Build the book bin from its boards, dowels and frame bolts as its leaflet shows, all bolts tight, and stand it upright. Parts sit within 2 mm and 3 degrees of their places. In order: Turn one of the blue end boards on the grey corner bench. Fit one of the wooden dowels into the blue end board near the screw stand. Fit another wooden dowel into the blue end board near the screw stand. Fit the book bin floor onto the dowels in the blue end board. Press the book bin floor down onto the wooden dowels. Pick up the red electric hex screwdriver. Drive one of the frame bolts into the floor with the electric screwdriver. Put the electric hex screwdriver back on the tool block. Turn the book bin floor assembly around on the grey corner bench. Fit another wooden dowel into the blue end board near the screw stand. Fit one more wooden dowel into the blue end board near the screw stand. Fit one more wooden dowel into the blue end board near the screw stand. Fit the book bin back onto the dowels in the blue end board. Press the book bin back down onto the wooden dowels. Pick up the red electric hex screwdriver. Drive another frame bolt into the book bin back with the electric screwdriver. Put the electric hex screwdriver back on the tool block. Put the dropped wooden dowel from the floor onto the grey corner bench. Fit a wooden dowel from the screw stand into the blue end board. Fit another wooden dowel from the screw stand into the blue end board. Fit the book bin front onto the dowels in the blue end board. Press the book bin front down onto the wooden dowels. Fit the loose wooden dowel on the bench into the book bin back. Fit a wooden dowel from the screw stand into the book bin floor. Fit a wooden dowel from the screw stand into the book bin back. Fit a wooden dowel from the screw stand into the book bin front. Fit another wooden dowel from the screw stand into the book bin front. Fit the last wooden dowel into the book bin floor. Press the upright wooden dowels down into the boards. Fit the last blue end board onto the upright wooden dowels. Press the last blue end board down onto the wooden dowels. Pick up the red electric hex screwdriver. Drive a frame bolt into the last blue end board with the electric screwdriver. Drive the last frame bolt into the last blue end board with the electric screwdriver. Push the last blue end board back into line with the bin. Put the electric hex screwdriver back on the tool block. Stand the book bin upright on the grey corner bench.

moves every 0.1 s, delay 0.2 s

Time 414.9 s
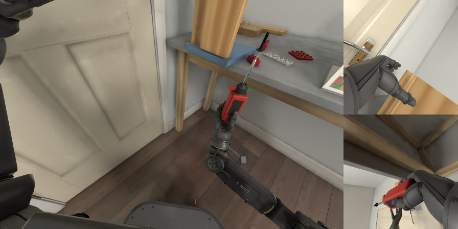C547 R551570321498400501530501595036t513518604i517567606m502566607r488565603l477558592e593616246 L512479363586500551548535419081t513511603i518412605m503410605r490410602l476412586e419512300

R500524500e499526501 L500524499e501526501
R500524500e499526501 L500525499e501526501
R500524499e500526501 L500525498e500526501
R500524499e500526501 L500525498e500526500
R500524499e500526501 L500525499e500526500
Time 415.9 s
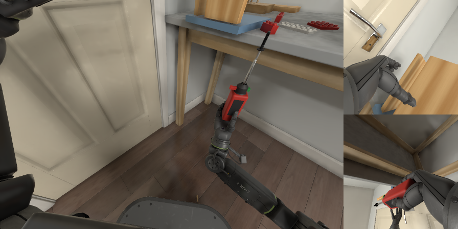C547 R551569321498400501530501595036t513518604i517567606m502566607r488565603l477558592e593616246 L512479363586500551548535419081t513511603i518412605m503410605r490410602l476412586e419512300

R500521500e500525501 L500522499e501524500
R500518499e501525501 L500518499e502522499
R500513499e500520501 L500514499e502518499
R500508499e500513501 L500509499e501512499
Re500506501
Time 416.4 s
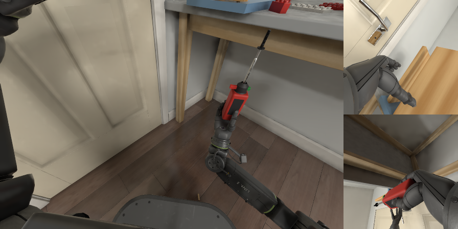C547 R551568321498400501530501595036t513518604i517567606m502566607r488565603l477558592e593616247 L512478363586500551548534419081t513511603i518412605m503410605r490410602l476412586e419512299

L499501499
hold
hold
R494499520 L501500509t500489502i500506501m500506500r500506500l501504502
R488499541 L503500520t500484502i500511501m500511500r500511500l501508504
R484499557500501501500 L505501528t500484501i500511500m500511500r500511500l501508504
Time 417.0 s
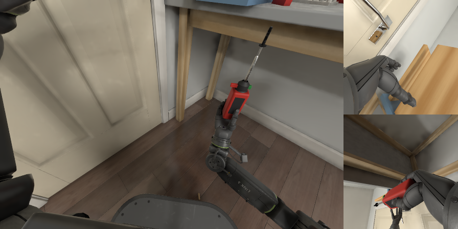C547 R551567321498400501530501595036t513518604i517567606m502566607r488565603l477558592e593617247 L512477363586500551548535419081t513511603i518412605m503410605r490410602l476412586e420512299

R483499560 L505501530t500489500m500512500r500511500l500507503
R482498561499500501500 L505500529500500499500t500492500i500506499m500512500r500512500l500509502e517502509
R482498561 L505500529i500504500m500510500l500509502
R482498561 L505500529t500497500i500505500m500505500r500505500
R484498558 L505500528500500500500i500504500m500502500r500502500l500503500
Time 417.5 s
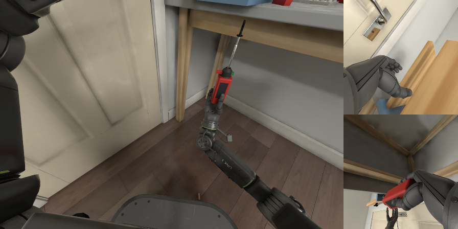C547 R546568340499400500531500595036t513518604i517567606m502566607r488565603l477558592e581617264 L514477372586500551548534419056t513493605i518425605m503424605r490424602l477422591e425514303

R489497540 L504500519t500494499m500502499
R494497520 Lt499500500m500501500
L501499501t500494500i500504500m500502500
Lt500502500i500501500m500499500
Lt500502500
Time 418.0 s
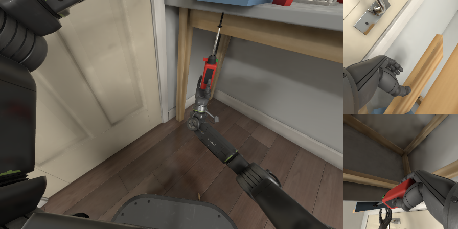C547 R539568363499400501531500595036t513518604i517568606m502566607r488565603l477558592e569610279 L516478384586500551548534419043t513487605i518431605m504433605r490431602l477430592e431515305

Lm500499500
hold
R500499500 L500499499
R501499501 L500499500
hold
hold
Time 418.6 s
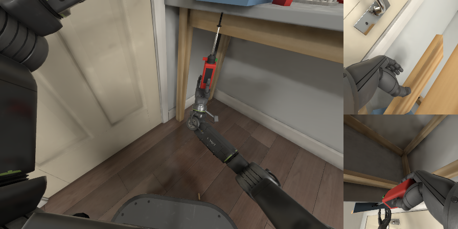C547 R539568364499400502530501595036t513518604i517567606m502566607r488565603l477558592e569610279 L516478384586500551548534419044t512489605i518433605m504432605r490432602l477430592e432515306

hold
L510499503
L520499507
R500498499 L526499510e530498505
L525499511e531498504
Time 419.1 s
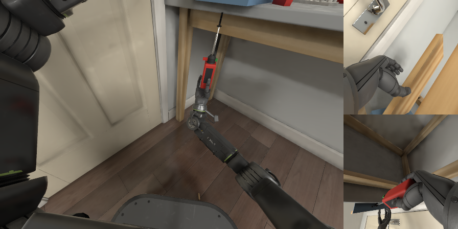C547 R539568364499400502530501595036t513518604i517567606m502566607r488565603l477558592e569610279 L518478385586500551548534419044t512489605i518433605m504432605r490432602l477430592e433515306

L524499512e531499503
L522499511
L515500507
hold
L502499500
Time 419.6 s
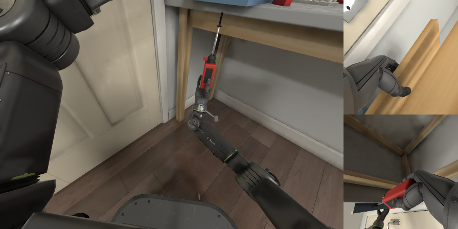C547 R539568364499400502530501595036t513518604i517567606m502566607r488565603l477558592e569610279 L528478391586500551548534419044t512489605i518433605m504432605r490432602l477430592e445514308

hold
hold
Lt501493500i500506500m500506500r500506500
Lt502480500i501509501m499510501r499511501
Lt504470495i501509501r499511501
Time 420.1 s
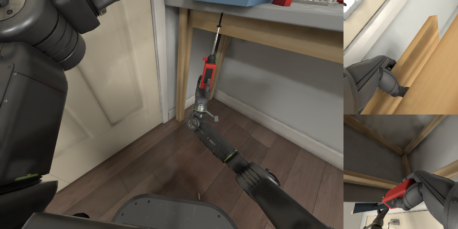C547 R539568364499400502530501595036t513518604i517567606m502566607r488565603l477558592e569610279 L529478391586500551548534419044t512489605i518433605m504432605r490432602l477430592e448515308

Lt504471493i500510500m500510500r500511500
Lt503479493i499511499m501510499r501509499
Lt504469485i499512499
Lt504467482m501511497
Lt503467481i500512498m500513496
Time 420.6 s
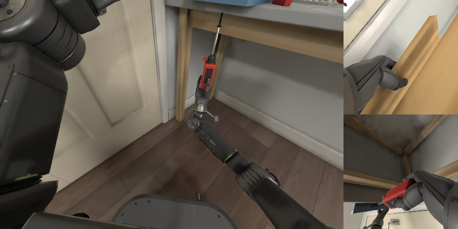C547 R539568364499400502530501595036t513518604i517567606m502566607r488565603l477558592e569610279 L529478391586500551548534419014t516468604i518439607m503444607r490448603l477430592e448515308

Li500514497r499503499
Li500515497m501515495r499506498
Lr500507497
hold
hold
L499498498r501501500
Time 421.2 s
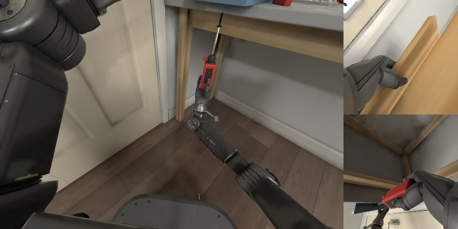C547 R539568364499400502530501595036t513518604i517567606m502566607r488565603l477558592e569610279 L529478391586500551548534419013t516466604i518438608m503443608r488448603l477430592e448515308

Lr502501500
L498497498r502502500
Lr502504499
Lr501506498
Lr500507498
hold
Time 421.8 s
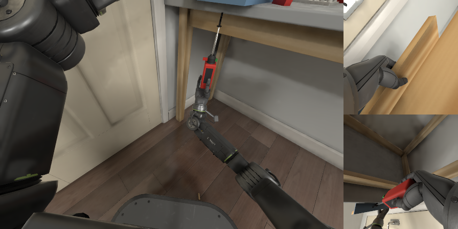C547 R539568364499400502530501595036t513518604i517567606m502566607r488565603l477558592e569610279 L529478391586500551548534419013t516466604i518438608m504444608r491448603l477430592e448515308

hold
R499495499 L500499497
R497493499 L500500497
R497491499 L500501498
R497491499 L500502498
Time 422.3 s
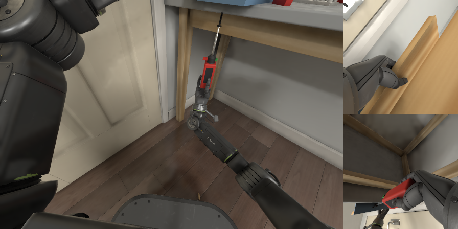C547 R539568364499400502530501595036t513518604i517567606m502566607r488565603l477558592e569610279 L529478391586500551548534419013t516466604i518438608m504444608r490449603l477430592e448515308

L500502499
R499496499 L500502499
hold
hold
R500496499
R499493499
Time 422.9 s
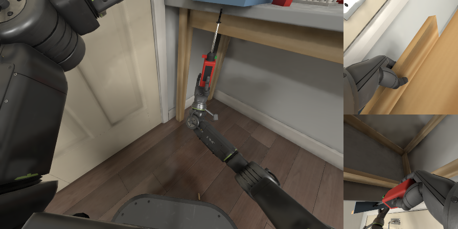C547 R538566364499400502530501595036t513518604i517567606m502566607r488565603l477558592e568610280 L529479391586500551548534420012t517465604i519438608m504443608r490449603l477430592e448515308

R500491499
R500492499
R500493499
R500494499
R500495499
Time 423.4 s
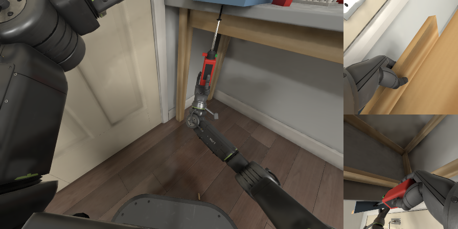C547 R538564364499400502530501595036t513518604i517567606m502566607r488565603l477558592e569610280 L529479391586500551548535420012t517465604i519438608m504443608r490449603l477430592e448515308

R500496499
hold
R499497500
hold
hold
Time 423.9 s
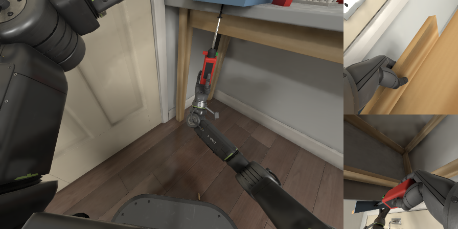C547 R538562363499400502530501595036t513518604i517567606m502566607r488565603l477558592e569609280 L529479391586500551548535420012t517465604i519438608m504443608r490449603l477430592e448515308

R500498499
hold
R500497499
R500496499
hold
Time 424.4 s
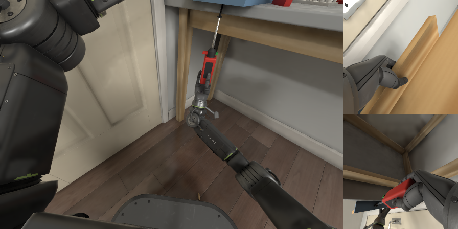C547 R538562364499400502530501595036t513518604i517567606m502566607r488565603l477558592e569609280 L529479391586500551548535420012t517465604i519438608m504443608r490449603l477430592e448515308

hold
hold
R500496500 L500502499
R500493500 L500503499
R500491499
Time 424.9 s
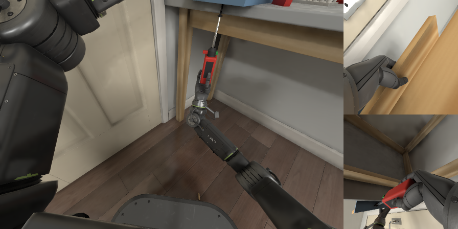C547 R538562363499400502530501595036t513518604i517567606m502566607r488565603l477558592e569609280 L529479391586500551548535420012t517465604i519438608m504443608r490449603l477430592e448515308

R500491499
R500491500
R500492500
R500493499
R500493499
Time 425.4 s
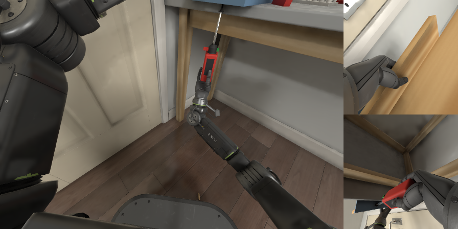C547 R538559364499400502530501595036t513518604i517567606m502566607r488565603l477558592e569609280 L529479391586500551548535420012t518465604i519438608m504443608r490449603l477430592e447516308

R500494499
R500495500
hold
hold
hold
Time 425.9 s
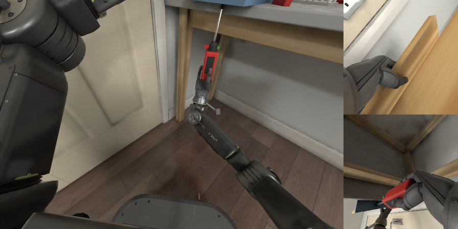C547 R538557364499400502530501595036t513518604i517567606m502566607r488565603l477558592e569609280 L529479391586500551548535420012t518465604i519438608m504443608r490449603l477430592e447516308

R500496499
hold
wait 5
R499495499
hold
hold
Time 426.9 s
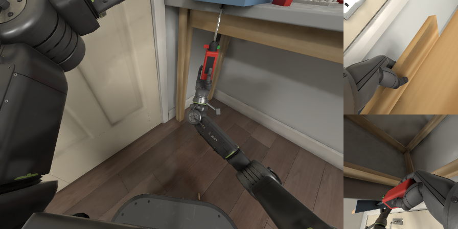C547 R538557363499400502530501595036t513518604i517567606m502566607r488565603l477558592e569609280 L529479391586500551548535420012t518465604i519438608m504443608r490449603l477430592e447515308

hold
hold
hold
hold
R500495500
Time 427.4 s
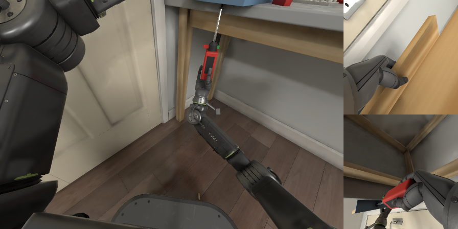C547 R538557363499400502530501595036t513518604i517567606m502566607r488565603l477558592e569609280 L529479391586500551548535420012t518465604i519438608m504443608r490449603l477430592e447515308

hold
hold
L500502498
hold
hold
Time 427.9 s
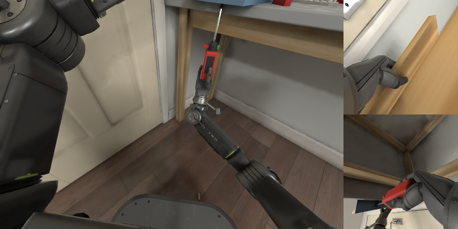C547 R538557364499400502530501595036t513518604i517567606m502566607r488565603l477558592e569609280 L529479391586500551548535420012t518465604i519438608m504443608r490449603l477430592e447515308

R500495499 L500502499
hold
hold
hold
hold
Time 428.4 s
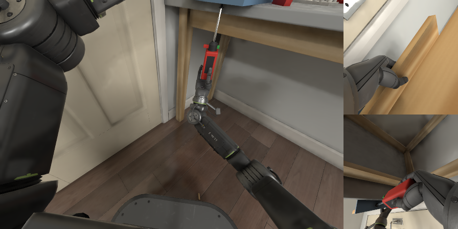C547 R538557363499400501530501595036t513518604i517567606m502566607r488565603l477558592e569609280 L529479391586500551548535420012t518465604i519438608m504443608r490448603l477430592e447516308

hold
hold
hold
hold
R500495500
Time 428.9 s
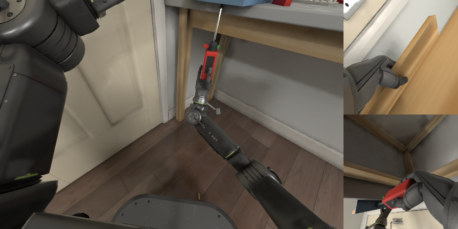C547 R538557363499400502530501595036t513518604i517567606m502566607r488565603l477558592e569609280 L529479391586500551548535420012t518465604i519438608m504443608r490448603l477430592e447516308

hold
hold
R500495499
hold
hold
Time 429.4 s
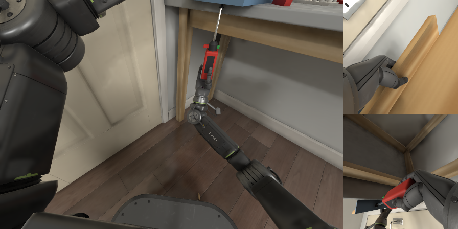C547 R538557364499400501530501595036t513518604i517567606m502566607r488565603l477558592e569608281 L529479391586500551548535420012t518465604i519438608m504443608r490448603l477430592e447516308

hold
hold
hold
R499495499
hold
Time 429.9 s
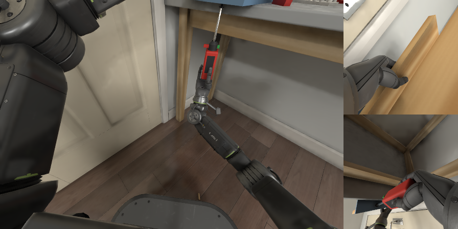C547 R538556363499400501530501595036t513518604i517567606m502566607r488565603l477558592e569608281 L529479391586500551548535420012t518465604i519438608m504443608r490448603l477430592e447516308

hold
R500495500
hold
hold
R500495499
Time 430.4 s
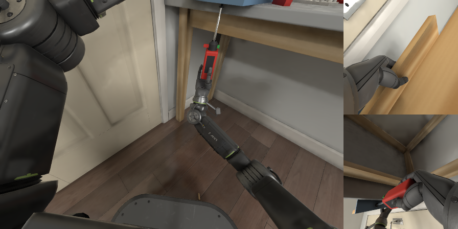C547 R538556363499400502530501595036t513518604i517567606m502566607r488565603l477558592e569608281 L529479391586500551548535420012t518465604i519438608m504443608r490448603l477430592e447516308

hold
hold
hold
R500494500
hold
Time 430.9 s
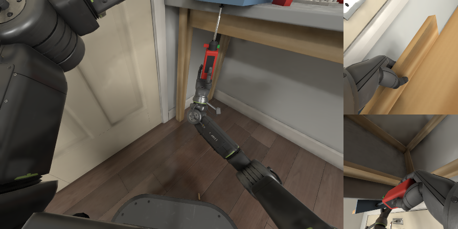C547 R538556363499400502530501595036t513518604i517567606m502566607r488565603l477558592e569608281 L529479391586500551548535420012t518465604i519438608m504443608r490448603l477430592e447516308

hold
hold
hold
R500494499
hold
